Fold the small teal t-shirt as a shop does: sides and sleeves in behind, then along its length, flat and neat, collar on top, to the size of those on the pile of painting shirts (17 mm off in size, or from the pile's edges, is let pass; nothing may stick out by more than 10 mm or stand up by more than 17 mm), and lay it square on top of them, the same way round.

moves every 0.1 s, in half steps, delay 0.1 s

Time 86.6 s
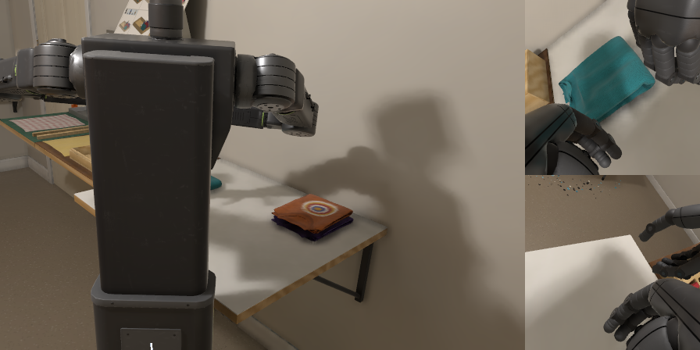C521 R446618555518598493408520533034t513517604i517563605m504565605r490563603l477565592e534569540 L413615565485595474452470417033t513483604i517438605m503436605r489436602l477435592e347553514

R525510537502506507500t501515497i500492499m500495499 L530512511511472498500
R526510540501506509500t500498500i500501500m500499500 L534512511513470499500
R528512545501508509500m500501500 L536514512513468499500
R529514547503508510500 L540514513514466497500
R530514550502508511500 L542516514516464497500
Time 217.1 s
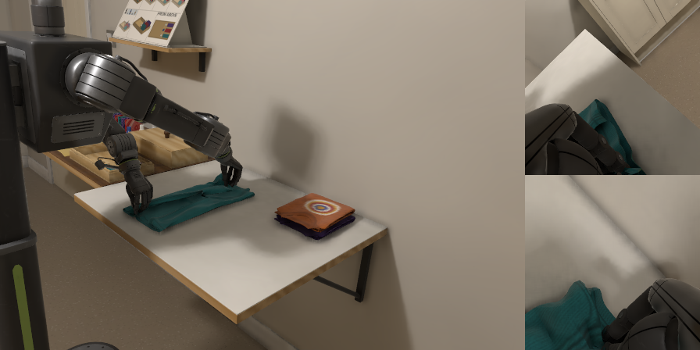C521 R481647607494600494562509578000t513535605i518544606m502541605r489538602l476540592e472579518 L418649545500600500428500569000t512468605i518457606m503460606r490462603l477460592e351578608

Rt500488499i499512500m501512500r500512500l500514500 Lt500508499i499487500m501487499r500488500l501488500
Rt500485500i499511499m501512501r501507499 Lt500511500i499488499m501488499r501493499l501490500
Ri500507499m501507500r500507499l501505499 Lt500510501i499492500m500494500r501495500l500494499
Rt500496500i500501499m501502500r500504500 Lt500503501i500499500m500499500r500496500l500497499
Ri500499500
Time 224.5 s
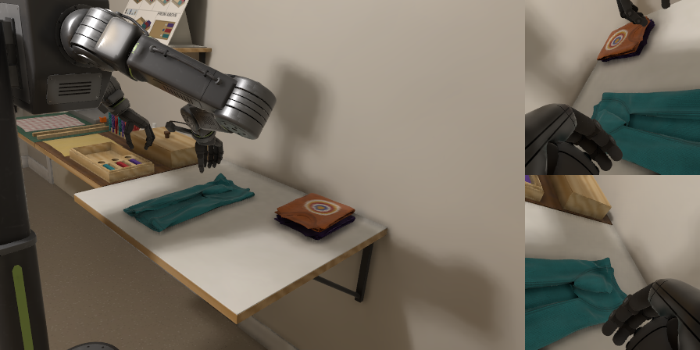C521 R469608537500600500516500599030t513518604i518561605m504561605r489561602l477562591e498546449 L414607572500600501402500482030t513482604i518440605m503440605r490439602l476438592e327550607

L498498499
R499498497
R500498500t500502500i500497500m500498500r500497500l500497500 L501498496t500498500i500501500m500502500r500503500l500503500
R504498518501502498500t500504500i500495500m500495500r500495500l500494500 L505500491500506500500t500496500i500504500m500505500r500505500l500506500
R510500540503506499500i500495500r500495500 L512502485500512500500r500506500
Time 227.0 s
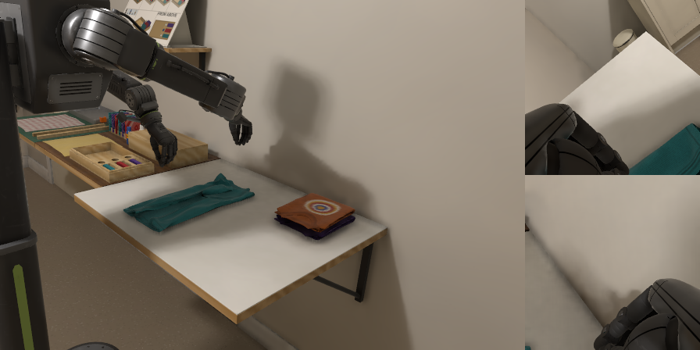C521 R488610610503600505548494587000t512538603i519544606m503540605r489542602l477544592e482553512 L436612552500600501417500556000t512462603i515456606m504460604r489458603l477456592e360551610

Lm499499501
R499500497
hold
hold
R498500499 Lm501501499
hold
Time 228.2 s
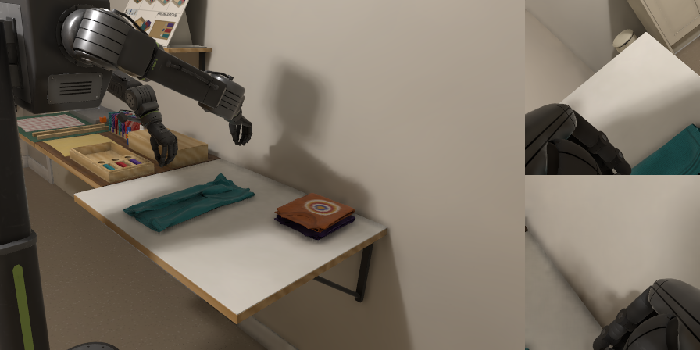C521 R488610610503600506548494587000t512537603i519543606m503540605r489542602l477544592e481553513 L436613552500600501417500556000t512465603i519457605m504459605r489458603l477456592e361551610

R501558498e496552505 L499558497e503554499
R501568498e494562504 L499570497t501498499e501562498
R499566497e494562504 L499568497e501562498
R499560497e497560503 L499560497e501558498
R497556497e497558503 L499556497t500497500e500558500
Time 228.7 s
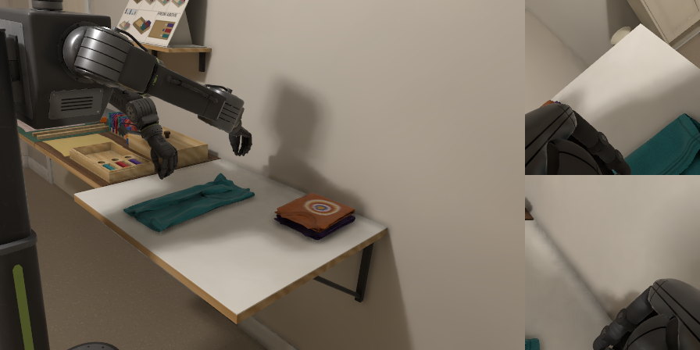C521 R489621610503600505548494587000t512537603i519543606m503540605r489542602l477544592e481562513 L436623552500600501417500556000t513465603i518457605m504459604r489458603l477456592e361561610

R499554497e497558503 L499556497e500556500
R499552497e499556502 L499554497e502554501
R499552497e499556502 L499554497e502554501
R499546497e502554501 L499546497e501552503
R499534497e502542501 L499534497e501540503
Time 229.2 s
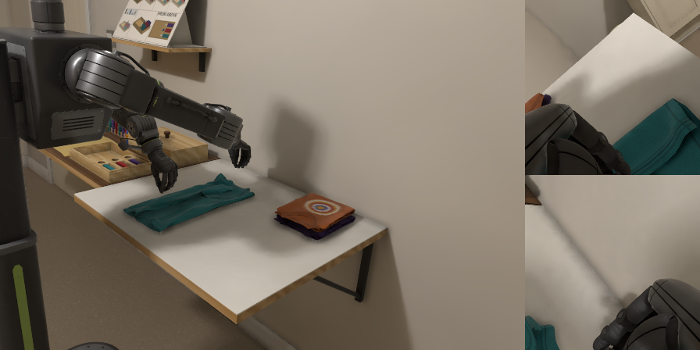C521 R488632610503600506548493587000t512537603i519543606m503540605r489542602l477544592e481573513 L436634551500600501417500556000t512465604i518457605m504459605r489458603l477456592e361572610

Le501524503
hold
hold
hold
hold
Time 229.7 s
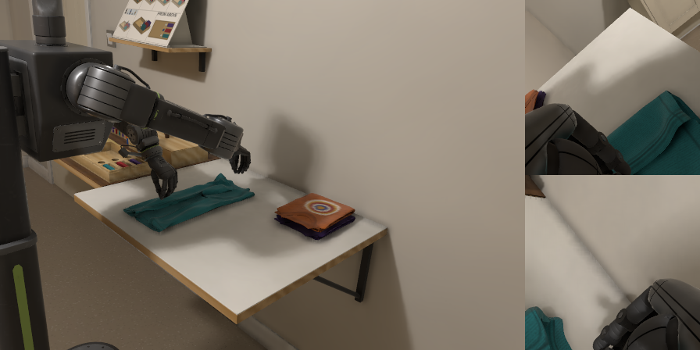C521 R488636610503600506548493587000t512537603i519543606m503540605r489542602l477544592e481578513 L436639551500600501417500556000t512465604i518457605m504459605r489458603l477456592e361577610

R498510499500502500500 L500510500
R497522501500504500500 L498520499
R497538503499506502500 L498534499
R496548505497508501500 L499542497
R498552506497508501500 L499546497
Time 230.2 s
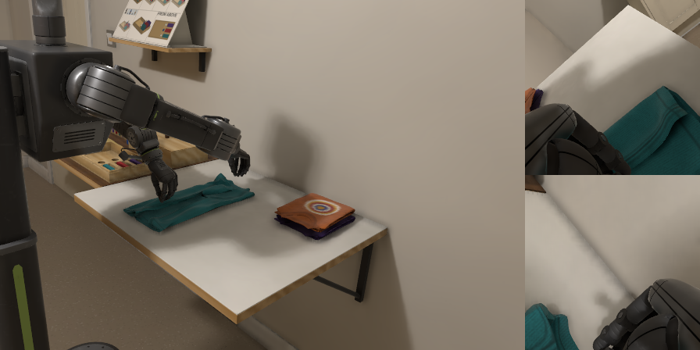C521 R488640611503600505550494586000t512537603i519543606m503540605r489542602l477544592e480580514 L436642552500600500417500556000t512465604i518457605m504459605r489458603l477456592e361578610

R498552506497508501500 L501548498
R497550503497508501500 L498544499
R497542503499508502500 L498538499498500499500
R499528504500506500500 L498526499
R502516505
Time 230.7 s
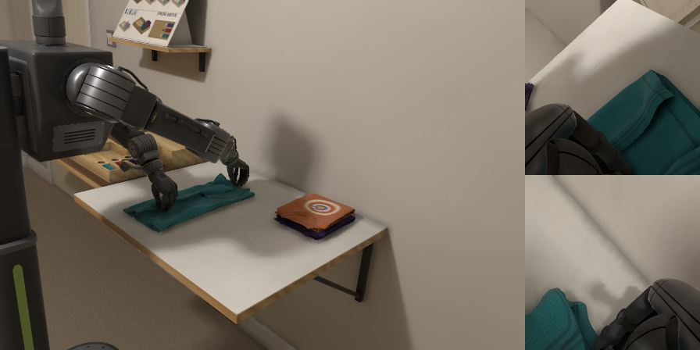C521 R488650612502600503555496583000t512537603i519543606m503540605r489542602l477544592e473583518 L436651552500600500417500556000t512465604i518457605m504459605r489458603l477456592e361583608

R506504507 Lt502484493i499510496m500505498r500504500l500504500
R510500508t502514494i498488495m500496498r500496500l500496500 Lt505470483i498517492m501509496
R512500509t504528484i497481490m501492495 Lt507465476i497521488m501510494
R512500509t506533477i495478487m501490494 L498506499i497521488
R510500508t506530479i495481489 Lt507470479m502509495
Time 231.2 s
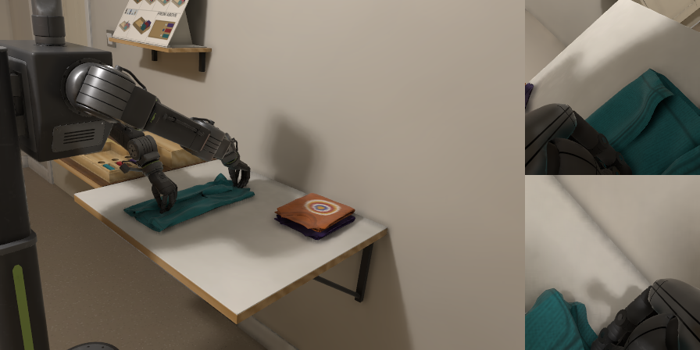C521 R490651614502600503556496583000t512542601i519538604m503539604r489539602l477540592e469583521 L436651552501600499417501556000t511457601i518460605m503461604r489462603l477460592e361583607

R509500510t506528481i497481489
R510500508 Lm501510495
R508498507t506527481i497480488
Rm501490494 Lm501510494
hold
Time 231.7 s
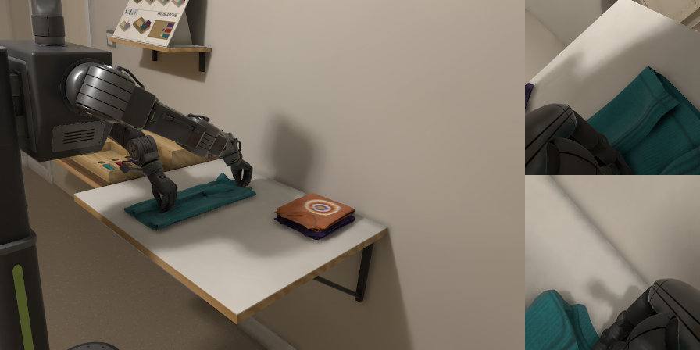C521 R491651616502600503556496583000t512544600i518538604m504539604r489538602l477540592e465582525 L436651552501600499417501556000t512457601i518460605m504461604r489462603l477460592e361583607

Ri497480488
hold
Rt507526481i497480488
Rm502490494
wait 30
Re500492506
hold
R501498498
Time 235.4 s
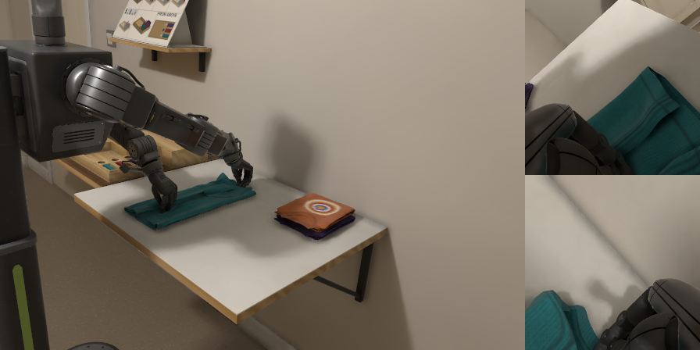C521 R492651616502600503556496583000t511547599i518537604m503539604r489538602l477540592e465582526 L436651552501600499417501556000t512456601i518460604m503461604r489462603l477460592e361583607

R503498499
R504498501
R506500502
R503494503
R502484501503500499500
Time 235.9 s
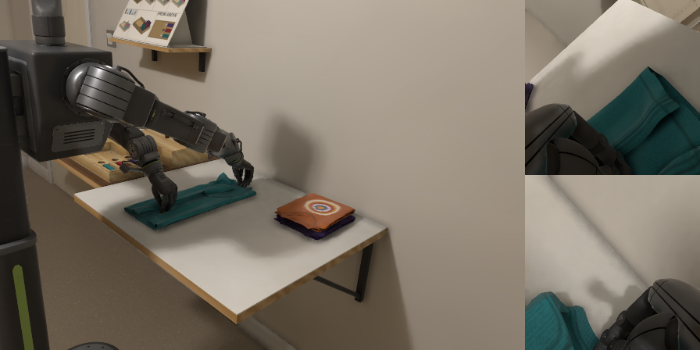C521 R492651617502600503556496583000t511547599i518537603m503539604r489538602l477540592e463580527 L436651552501600499417501556000t512456601i518460604m503461604r489462603l477460592e361583607

R499470497
R497460497503500497500
R489454502506500496500e543482482
R479454509506500496500
R468460518506500496500t503505499i499495497m501498499r500501500l500501500
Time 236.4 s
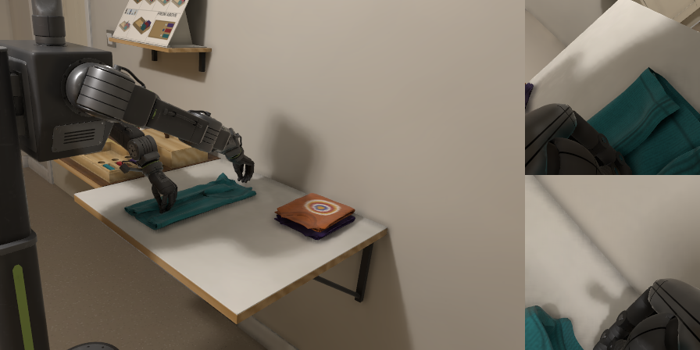C521 R492646618504600505556494583000t511547599i518537603m503539604r489538602l477540592e468579525 L436651552500600499417501556000t512456601i518460604m503461604r489462603l477460592e361583607

R456468526505500498500t502502501i500498498m501499499r500504500l500504500
R451480528t503509496i499493495m501496497
R451494528503500499500t501502499i500496497m500497498
R457506522503500499500t500494502i501499499m500499499
R464518516t500491503i502501501m500499500
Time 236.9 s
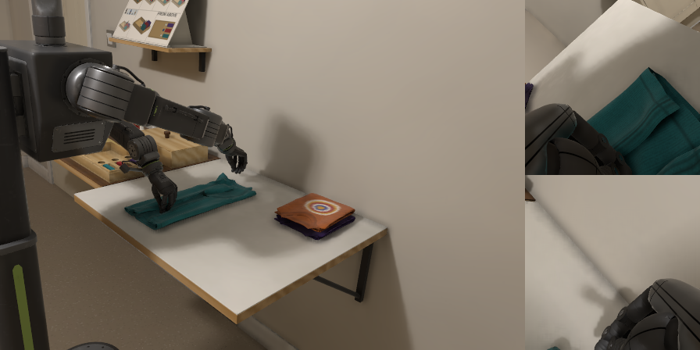C521 R485641623505600508556490583000t511547600i517539603m503541605r489542602l477543592e466576527 L436651552501600499417501556000t512456601i518460604m503461604r489462603l477460592e361583607

R473522509t499492503
R484524503i501501501
R492526499
R496528499t498493502
R497530497
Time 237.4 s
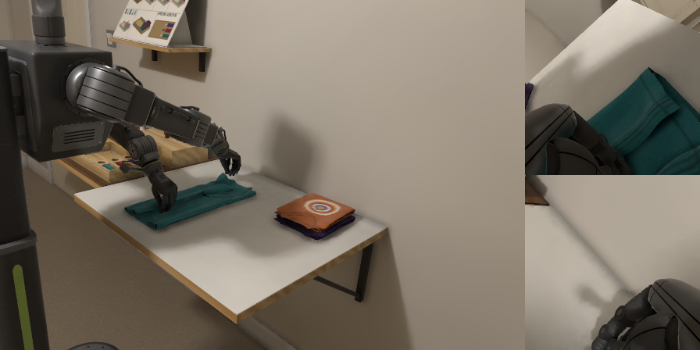C521 R480645625506599509556489583000t512545601i520540604m502540605r489542602l477544592e459578531 L436651552501600499417501556000t512456601i518460604m503461604r489462603l477460592e361583607

R498528495
R498522493t499498501i500496499m501497499r500496500l500496500e446502518
Rt501513493i498488495m501493497
R498502495t504525482i496482490m502489494
R501486498t505526480i497480488m502489493
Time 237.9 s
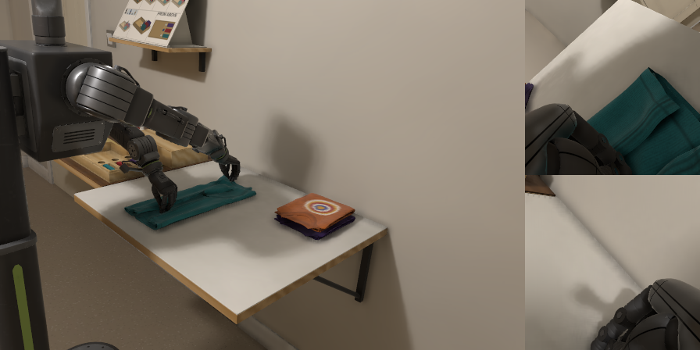C521 R480650625505599509555489583000t511545600i518539604m502539605r489540602l476541592e450579534 L436651552501600499417501556000t512456601i518460605m503461604r489462603l477460592e361583607

R499470497t507524482i500481488
R497456492
R488454481t506523483i498483490
R476456467
R466470459t506523483
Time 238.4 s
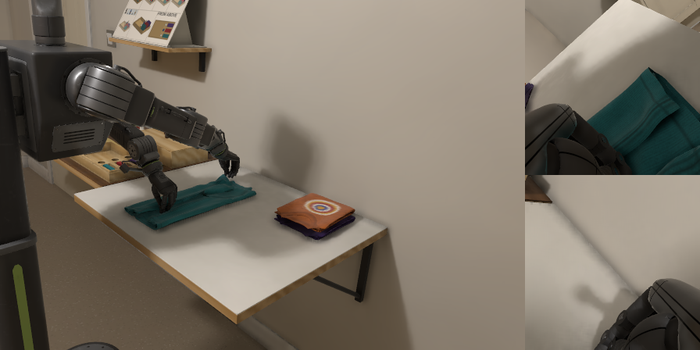C521 R479645625506599509556489582000t511548599i517535603m503539605r489538602l477540592e459579530 L436651552501600499417501556000t512456601i518460604m503461604r489462603l477460592e361583607

R461484455497500501500i497482489
R464502459497500503500
R471516468494500504500
R482524478
R490524488t506523483
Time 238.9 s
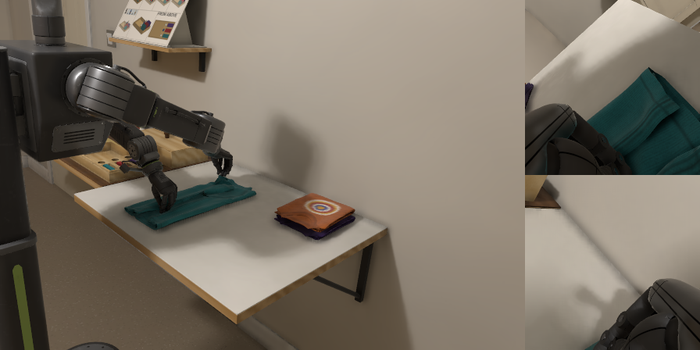C521 R473643618506600508556490582000t512548599i518536603m503539605r489538602l477540592e470580523 L436651552501600499417501556000t512456601i518460604m503461604r489462603l477460592e361583607

R496524494
R497524497
R499524497
R499524497
R499520497
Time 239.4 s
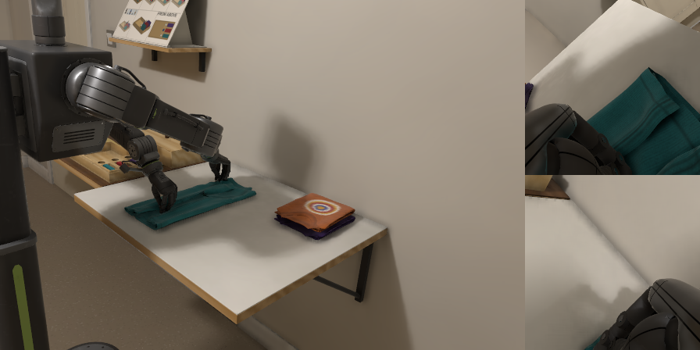C521 R472648617504600506556492583000t512548599i518536603m503539605r489538602l477540592e468582523 L436651552501600499417501556000t512456601i518460604m503461604r489462603l477460592e361583607

hold
R499498497499500502500
R501478496497500501500
R505458493
R507438488497498503500
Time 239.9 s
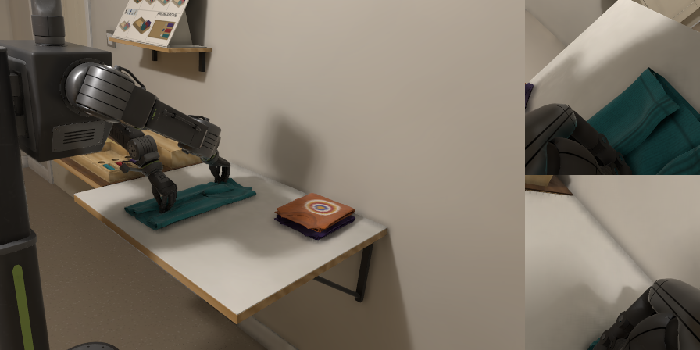C521 R472649616504600506556493583000t512548599i518536603m503539605r489538602l477540592e467583523 L436651552501600499417501556000t512456601i518460604m503461604r489462603l477460592e361583607

R514430475497496503500
R523430462494494504500e562466466 L498506499502500501500
R530436449494492504500e568466455
R536444439494490504500e572466446
R538452433494490504500
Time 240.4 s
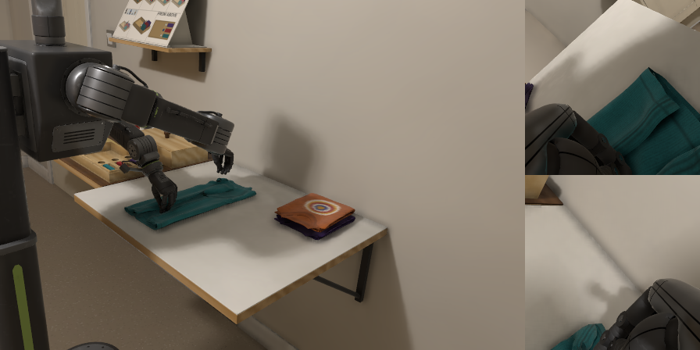C521 R475637612502600504554496584000t512548599i518536603m503539605r489538602l477540592e477577518 L436651552501600500417501556000t512456601i518460604m503461604r489462603l477460592e361583607

R539462436495490502500t502502500i499497498m500498498r500504500l500504500
R531472446495492502500t501499502i500499498m500499498
R520482465t502504500i500496497m500498498
Rt501500502i501498498m500498499
Rt499490505i500503499m500501500
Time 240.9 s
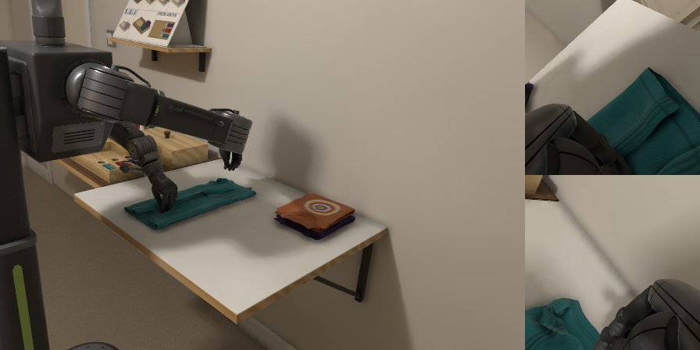C521 R481630601501600501549499587000t512548600i519537603m503541605r489542602l477543591e488573508 L436651552500600500417501556000t512456601i518460604m503462604r489462603l477460592e361583607

Rt499488504i500504500
Rt499487504i500504500
Rt499488504
Rt499492503i500501500m501500499
Rt498490503i501502501m501500500
R500500500
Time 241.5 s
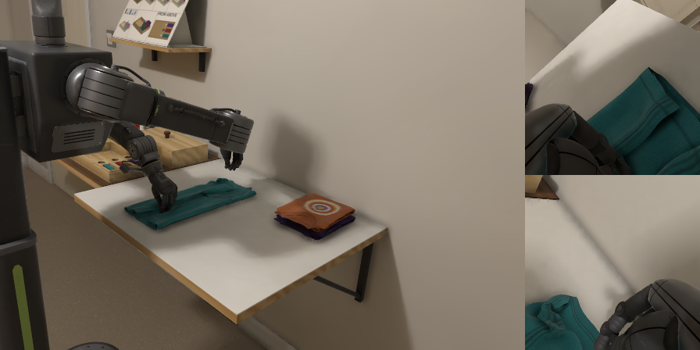C521 R482630600500600500549500587000t512547602i519540602m503542605r489542602l477544592e489573507 L436651552500600500417501556000t512456601i518460604m503461604r489462603l477460592e361583607

Ri501501501
Rt497492503
Ri501501501
Rt496492503i501501501
Rt496488503i502502501
Ri501503501m499501500
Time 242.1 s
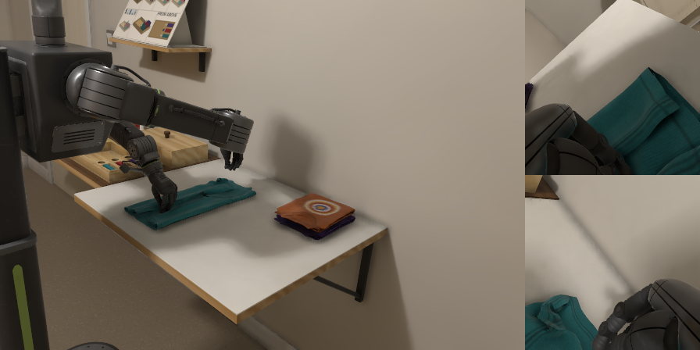C521 R482630600500600500549500587000t513546602i521540603m503541605r489542602l477544592e489573507 L436651552500600500417501556000t512456601i518460604m503461604r489462603l477460592e361583607

Rt495488503i501503501
Rt496493502i501501501m499500500
Rt496493502m501500500
Ri501500500m501500500
Rt496492502
Rt496493502
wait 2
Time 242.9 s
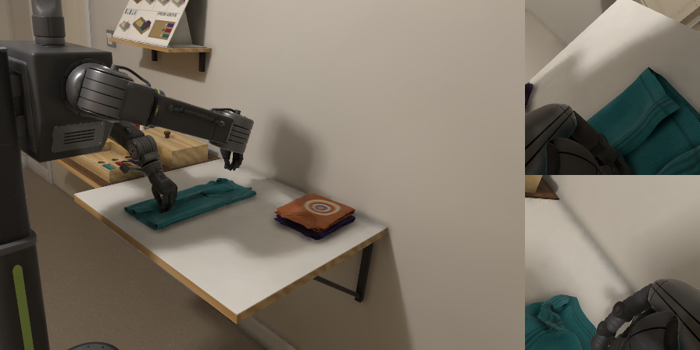C521 R482630600500600500549500587000t513545603i522540603m503541605r489542602l477544592e489573507 L436651552500600500417501556000t512456601i518460604m503461604r489462603l477460592e361583607

hold
hold
hold
hold
hold
hold
hold
Ri500501500
Rm499500500
hold
hold
Rm500501500
hold
hold
hold
hold
hold
Rm501500500
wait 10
Rt496494501
Rm499500500
hold
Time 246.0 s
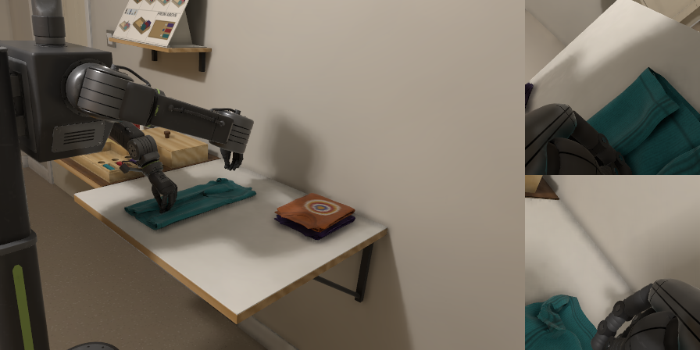C521 R482630600500600500549500587000t513544603i522541603m503541605r489542602l477544592e489573507 L436651552500600500417501556000t512456601i518460604m503461604r489462603l477460592e361583607

hold
Rm500501500
hold
hold
hold
hold
Ri499500500
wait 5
Ri501500500
hold
hold
Rt496494502
hold
hold
Rm501500500
hold
Ri499500500
hold
hold
hold
Rm500501500
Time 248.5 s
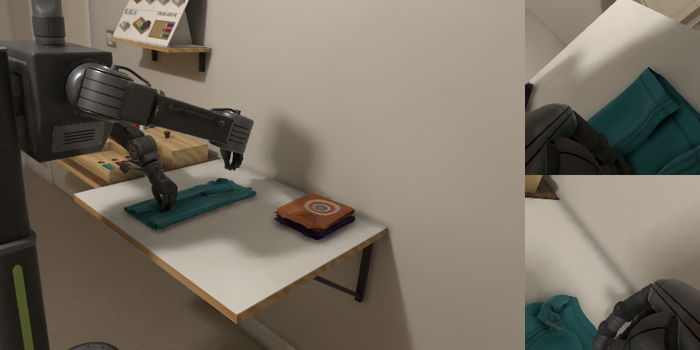C521 R482630600500600500549500587000t513544602i521541603m503541604r489542602l477544592e489573507 L436651552500600500417501556000t512456601i518460604m503461604r489462603l477460592e361583607

Ri501500500
Ri501499499
R493502502t495491502m499503501r500502500l500502500
R485506507t495484502i500509502m499509501r500507500l500506501
R472512511t495478503i501515502m499515502r500509500l500512500
R467516515t496478503i501515502m499513502r500511500l500509500
R461522517i500509500m500508500r500508500l500506500
R456526520t501496500i499503501l500504500
